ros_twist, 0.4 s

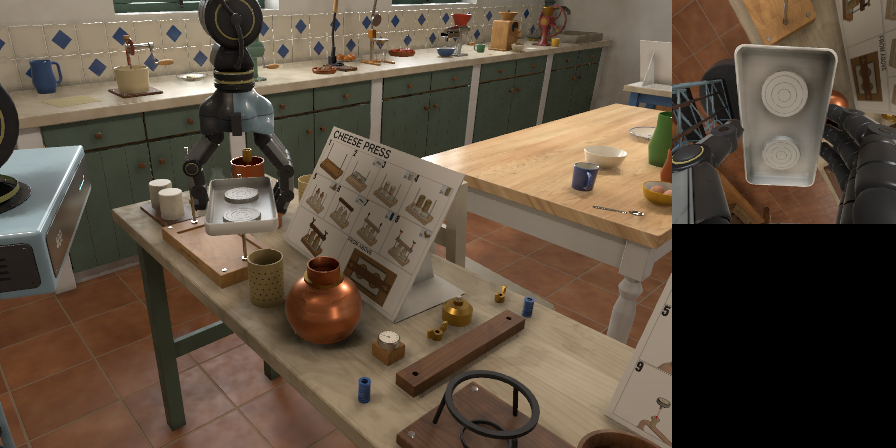R 419 113 257, 0 3 -100, 99 -12 -1, 104, tips 0 -67 176, 30 61 178, 0 61 178, -30 61 178. Camera 336 -713 580, 26 87 -42, 96 -28 0

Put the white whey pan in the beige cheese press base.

twist: {linear: {x: -0.072, y: 0.200, z: 0.057}, angular: {x: -0.01, y: 0.00, z: 0.44}}
gripper: {position: 0.090}
thumb: {thumb_x: 0.000, thumb_y: 0.000, thumb_z: 0.000}
index: {index_x: 0.000, index_y: 0.000, index_z: 0.000}
middle: {middle_x: 0.000, middle_y: 0.000, middle_z: 0.000}
ring: {ring_x: 0.000, ring_y: 0.000, ring_z: 0.000}
